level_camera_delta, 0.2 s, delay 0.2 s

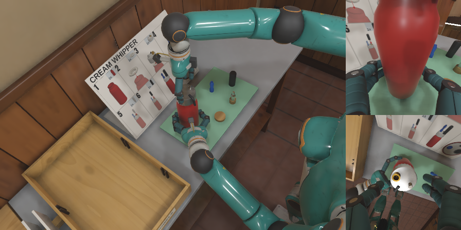R -44 661 527, 1 100 -1, 25 0 97, 82, tips 0 -51 146, 12 49 147, -12 49 147. L -42 826 524, -16 33 93, 98 0 18, 69, tips 0 43 145, 12 -43 147, -12 -44 146. Base. Camera 892, -10 84 54, 99 12 0

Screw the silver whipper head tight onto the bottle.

R501498500499396501501t500499500i500501500m500501500 L500500500500500500485t500468492i500526495m500526496 B500500500
